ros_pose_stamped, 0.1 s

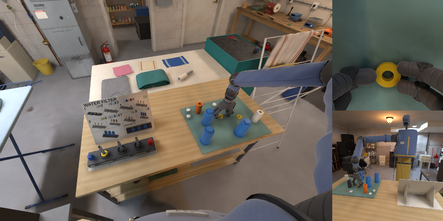R 767 -562 14, 0 0 -100, 9 100 0, 28, tips 0 -28 158, 15 23 159, -15 24 160. Head -9 48. Camera 135 -22 880, 66 -10 -74, -16 -99 0
pose: {position: {x: 0.7667, y: -0.5623, z: 0.0138}, orientation: {x: 0.047, y: 0.999, z: 0.000, w: 0.002}}
gripper: {position: 0.0285}
thumb: {thumb_x: 0.0000, thumb_y: -0.0276, thumb_z: 0.1584}
index: {index_x: 0.0152, index_y: 0.0225, index_z: 0.1595}
middle: {middle_x: -0.0152, middle_y: 0.0242, middle_z: 0.1601}
head: {pan: -0.161, tilt: 0.835}

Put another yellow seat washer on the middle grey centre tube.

pose: {position: {x: 0.7671, y: -0.5622, z: 0.0242}, orientation: {x: 0.047, y: 0.999, z: 0.000, w: 0.001}}
gripper: {position: 0.0135}
thumb: {thumb_x: 0.0000, thumb_y: -0.0259, thumb_z: 0.1579}
index: {index_x: 0.0152, index_y: 0.0217, index_z: 0.1592}
middle: {middle_x: -0.0152, middle_y: 0.0214, middle_z: 0.1592}
head: {pan: -0.160, tilt: 0.833}
